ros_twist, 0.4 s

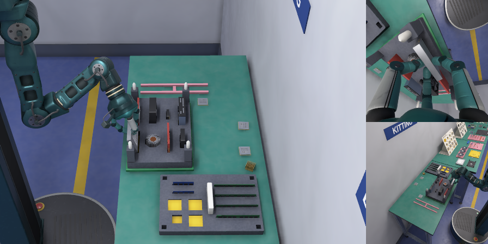R 364 -40 116, 22 0 -98, -37 93 -8, 14, tips 0 -13 150, 17 10 153, -11 6 150. Base. Camera 341 -1237 1351, 11 69 -71, 99 -15 1

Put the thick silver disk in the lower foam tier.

twist: {linear: {x: 0.010, y: 0.005, z: -0.001}, angular: {x: 0.01, y: 0.03, z: 0.00}}
gripper: {position: 0.000}
thumb: {thumb_x: 0.000, thumb_y: 0.000, thumb_z: 0.000}
index: {index_x: 0.000, index_y: 0.000, index_z: 0.000}
middle: {middle_x: 0.000, middle_y: 0.000, middle_z: 0.000}
cmd_vel: {linear: {x: 0.000, y: 0.000}, angular: {z: 0.000}}
